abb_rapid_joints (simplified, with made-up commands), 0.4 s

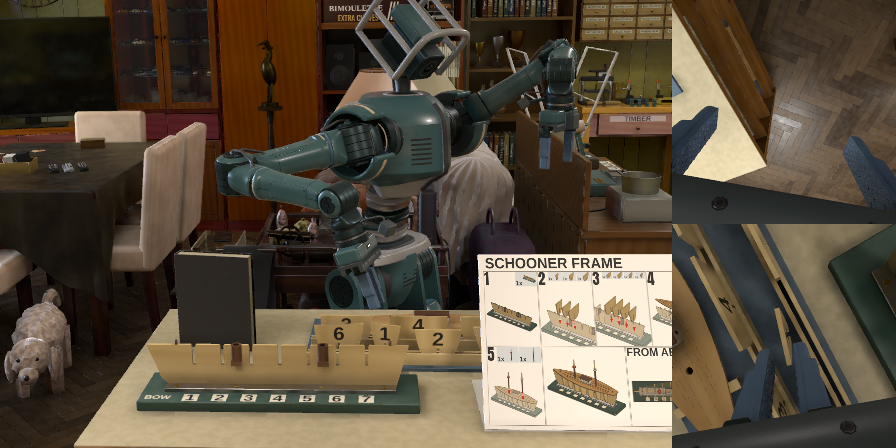R joints 108 109 -111 108 -88 69 -22, 340 -520 127, 32 14 -94, 35 -94 -2, 18. L joints 129 30 -109 104 -57 86 -114, 405 101 317, 0 0 -100, 0 100 0, 110. Torso joints 491. Base. Camera 1262 -1717 667, -63 74 -25, 76 65 -2
T_ROB_R: MoveAbsJ [107.6,108.8,-110.7,107.8,-88.3,69.3,-22.0], v10, fine, tool0;
T_ROB_R: g_MoveTo 18.1;
T_ROB_L: MoveAbsJ [129.4,30.2,-108.8,103.5,-56.9,85.6,-113.6], v10, fine, tool0;
T_ROB_L: g_MoveTo 110.0;
Set_torso [491.5];
Set_base [0.0,0.0,0.0];

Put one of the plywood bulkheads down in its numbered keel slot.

T_ROB_R: MoveAbsJ [107.0,108.8,-111.6,107.7,-88.7,67.9,-22.1], v10, fine, tool0;
Set_base [0.1,0.0,0.0];
